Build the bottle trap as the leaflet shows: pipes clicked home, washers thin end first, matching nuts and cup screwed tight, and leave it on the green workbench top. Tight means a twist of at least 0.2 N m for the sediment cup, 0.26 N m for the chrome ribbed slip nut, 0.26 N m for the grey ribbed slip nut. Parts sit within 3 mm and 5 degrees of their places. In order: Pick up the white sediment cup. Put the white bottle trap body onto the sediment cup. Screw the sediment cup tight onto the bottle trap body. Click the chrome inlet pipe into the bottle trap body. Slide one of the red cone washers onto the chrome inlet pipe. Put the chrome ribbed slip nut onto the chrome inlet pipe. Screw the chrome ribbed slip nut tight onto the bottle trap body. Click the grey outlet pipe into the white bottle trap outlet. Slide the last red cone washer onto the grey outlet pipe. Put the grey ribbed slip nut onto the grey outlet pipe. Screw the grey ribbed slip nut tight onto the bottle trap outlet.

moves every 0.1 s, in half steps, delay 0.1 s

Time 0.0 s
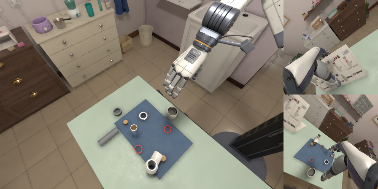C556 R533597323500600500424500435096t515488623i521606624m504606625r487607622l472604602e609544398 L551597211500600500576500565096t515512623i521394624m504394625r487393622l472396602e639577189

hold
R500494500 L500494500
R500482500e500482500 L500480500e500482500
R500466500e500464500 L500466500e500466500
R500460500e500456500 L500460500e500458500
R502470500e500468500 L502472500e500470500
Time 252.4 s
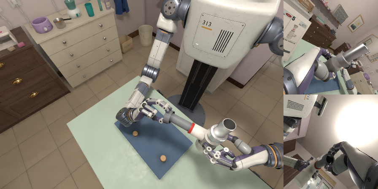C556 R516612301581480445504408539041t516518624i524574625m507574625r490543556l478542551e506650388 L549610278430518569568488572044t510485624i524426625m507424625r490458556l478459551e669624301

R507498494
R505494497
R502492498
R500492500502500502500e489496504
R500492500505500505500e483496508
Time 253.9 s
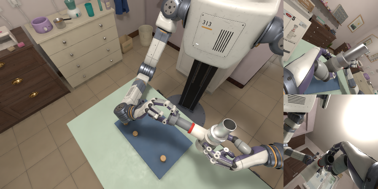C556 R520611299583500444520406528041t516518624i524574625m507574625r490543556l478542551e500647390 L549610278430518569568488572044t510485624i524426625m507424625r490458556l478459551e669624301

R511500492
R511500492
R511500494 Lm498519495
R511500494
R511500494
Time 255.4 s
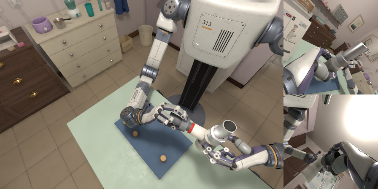C556 R528611293583501444520406528041t516518624i524574625m507574625r490543556l478542551e504647386 L549610278430518569568488572044t511485624i524426625m505424626r490458556l478459551e669624301

R511500494
R511500494 Lt506459487
R511500494e497498496
R509500494
R509498494
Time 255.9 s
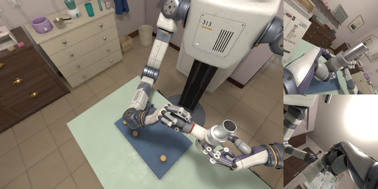C556 R531611291583501444520406528041t516518624i524574625m507574625r490543556l478542551e504647385 L549610278430518569568488572044t510485624i524426625m505424626r490458556l478459551e669624301

R511498492
R511500492
R511500494
R500500500 L500500500
R498500502
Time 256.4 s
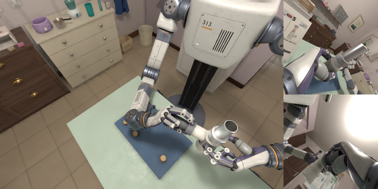C556 R533611290583501444520406528041t516518624i524574625m507574625r490543556l478542551e505647384 L550610277430518569568488572044t509484624i524426625m505424626r490458556l478459551e669624301

hold
hold
hold
hold
R502500500519500486500
R502500500543498471500
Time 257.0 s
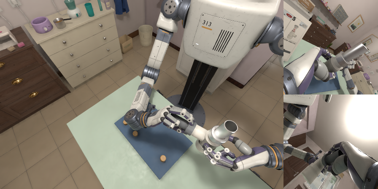C556 R532611290583501444517404524041t516518624i524574625m507574625r490543556l478542551e506648385 L549610277430518569568488572044t509484624i524426625m505424626r490458556l478459551e669624301

R504500499568498453500e518532557
R504500499586498441500
R502502500593500436500e494528587
R502502500594500433500
R502500500596500433500e412480578
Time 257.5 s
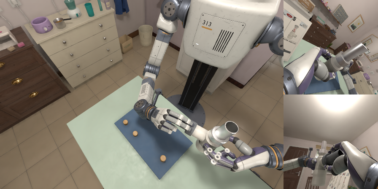C556 R533611290584501445477410463041t516518624i524574625m507574625r490543556l478542551e507653398 L550610277430518569568488572044t509484624i524426625m505424626r490458556l478459551e669624301

R504498499594498433500
R504498499587498439500
R502502500582500442500e318346491
R500506500573500450500
R500508500560500463500
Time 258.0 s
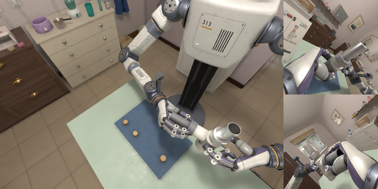C556 R533610290584496445445487417041t516518624i524574625m507574625r490543556l478542551e468627407 L550610277430518569568488572044t510485624i524426625m505424626r490458556l478459551e669624301

R502502502549498469500
R504500501545498472500
R502500500543496471500e445324444
R502500500543496471500
R502500500545498472500
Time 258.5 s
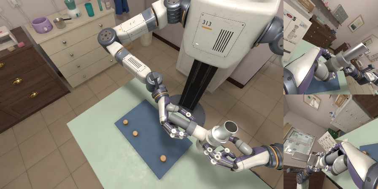C556 R533611290583495445449534421041t516518624i524574625m507574625r490543556l478542551e454592397 L550610277430518569568488572044t510485624i524426625m505424626r490458556l478459551e669624301

R502498502545498472500t504540486m500480494 Lt505459487m501519494
R500496500545498472500
R500500500555496462500
R498498500571496450500
R496500503575498449500
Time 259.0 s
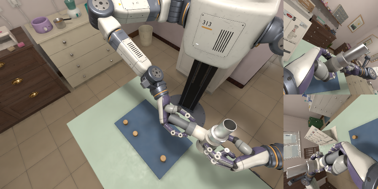C556 R533611290583495444465573442041t515518624i524574625m508574625r490543556l478542551e456561389 L549610277430518569568488572044t510485624i524426625m507424626r490458556l478459551e669624301

R496498503566498455500
R496498503547498470500
R496498501523498485500
hold
hold
